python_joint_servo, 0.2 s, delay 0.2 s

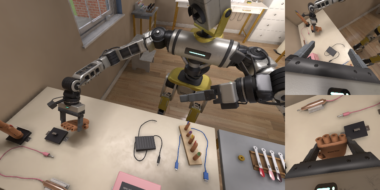R joints 54 52 -43 68 -113 64 -4, 615 -416 900, 53 11 -84, 17 -99 -2, 86. L joints 76 39 -43 106 112 -82 124, 403 48 1161, -2 -78 -62, -82 37 -44, 110. Torso joints 398. Base. Camera 725 33 1471, -59 -31 -74, -47 88 1
right.servo_j([0.948, 0.901, -0.751, 1.180, -1.972, 1.125, -0.078])
right.gripper.move(0.086)
left.servo_j([1.333, 0.683, -0.754, 1.856, 1.954, -1.436, 2.166])
left.gripper.move(0.110)
torso.move(0.398)
base.move(0.000, 0.000, 0.000)

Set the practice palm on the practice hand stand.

right.servo_j([0.701, 0.942, -0.474, 1.117, -1.576, 0.571, -0.607])
right.gripper.move(0.076)
left.servo_j([1.333, 0.684, -0.754, 1.856, 1.953, -1.436, 2.165])
